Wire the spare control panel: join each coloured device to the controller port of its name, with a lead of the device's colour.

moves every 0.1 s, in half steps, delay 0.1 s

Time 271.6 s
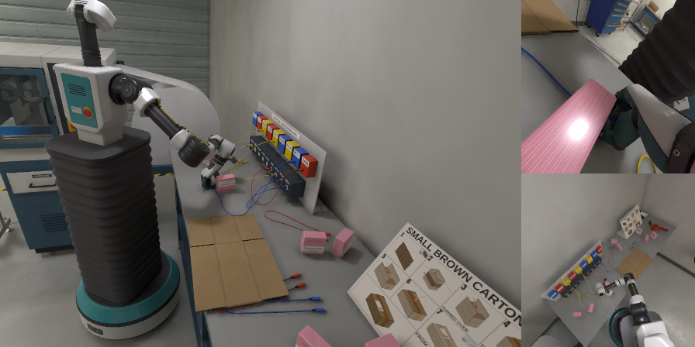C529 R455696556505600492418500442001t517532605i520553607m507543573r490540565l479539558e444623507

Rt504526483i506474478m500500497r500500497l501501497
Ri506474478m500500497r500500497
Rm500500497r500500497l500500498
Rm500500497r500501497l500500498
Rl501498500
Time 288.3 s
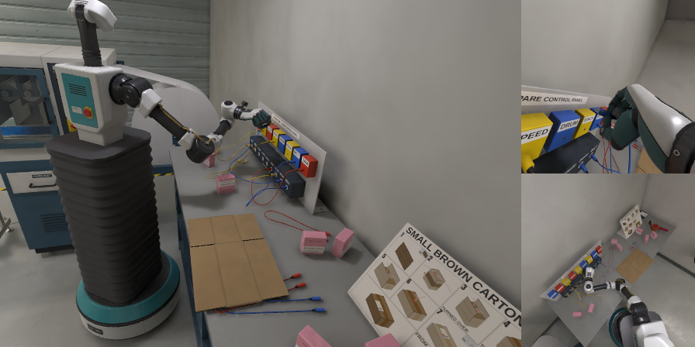C529 R520618579571568479552431450000t519536605i519557607m507543565r490540559l479538554e446630531

R527578495555508528500
R517568495552512528500
R508560496551516529500
R500550500547520531500
R496540505545524533500
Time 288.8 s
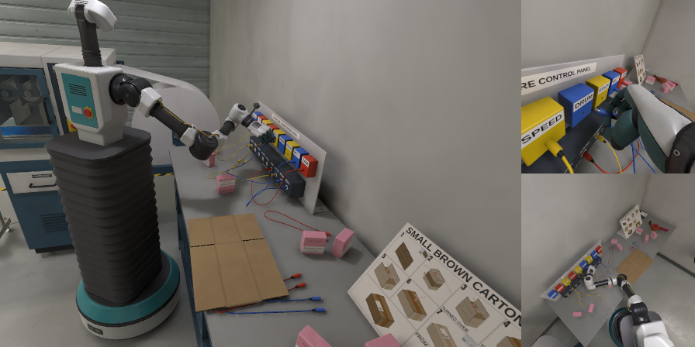C529 R525638579552585510557474422000t519536605i519557607m507543565r490540559l479538554e450622524

R498530506541528535500
R503520505537530534500
R509514505531530532500
R511508506526526528500
R508504506520520523500
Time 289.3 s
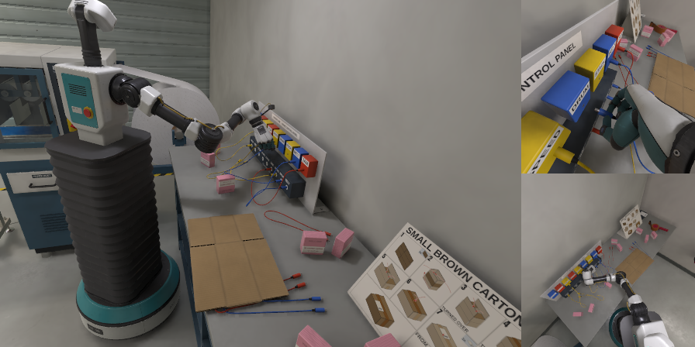C529 R526645581532590528536516408000t519536605i519557607m507543565r490540559l479538554e455614525

R505500507513514515500
R502500504508508509500
hold
hold
hold
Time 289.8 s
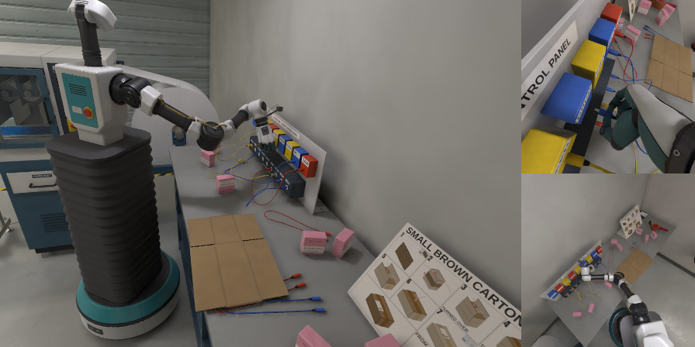C529 R527646582525591534525528407000t519536605i519557607m507543565r490540558l479538554e456614530

R496496499
R497496500
R502496501502498504500
R506496502505498507500
R508498503507498508500
R508498503507498508500
R509496505
